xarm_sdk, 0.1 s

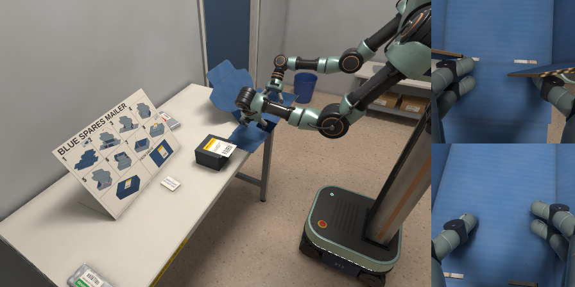R 565 -13 22, -1 67 -74, 99 13 10, 59, tips 0 -39 146, 12 37 147, -12 38 147. L 550 181 42, 3 -50 -86, -100 2 -5, 62, tips 0 41 146, 12 -38 147, -12 -38 146. Base. Camera 176 1077 750, 43 -64 -64, -86 -51 -6
right.set_servo_cartesian([565.2, -13.4, 22.4, 172.7, -41.4, 102.1])
right.set_gripper_position(401)
right.move_thumb(0.0, -38.8, 145.5)
right.move_index(11.5, 37.4, 146.7)
right.move_middle(-11.5, 38.1, 146.5)
left.set_servo_cartesian([550.2, 181.0, 41.6, -176.6, -30.0, -93.0])
left.set_gripper_position(417)
left.move_thumb(0.0, 41.0, 145.7)
left.move_index(11.5, -37.9, 146.5)
left.move_middle(-11.5, -38.0, 146.4)
base.move(0.0, 0.0, 0.0)

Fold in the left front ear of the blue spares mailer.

right.set_servo_cartesian([564.5, -13.9, 13.4, 171.4, -40.9, 102.9])
right.set_gripper_position(396)
right.move_thumb(0.0, -37.8, 146.3)
right.move_middle(-11.5, 38.1, 146.8)
left.set_servo_cartesian([554.7, 144.8, 39.0, -176.3, -35.3, -93.2])
left.set_gripper_position(401)
left.move_thumb(0.0, 38.5, 145.5)
left.move_index(11.5, -38.1, 146.5)
left.move_middle(-11.5, -38.3, 146.5)
